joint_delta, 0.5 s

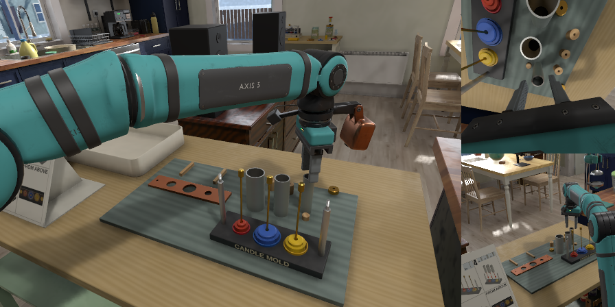R joints 36 19 77 0 84 31, 703 -458 131, 0 0 -100, 91 40 0, 43. Camera 120 -495 489, 82 32 -48, 34 -94 -5

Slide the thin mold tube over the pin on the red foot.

R500501524500475500500
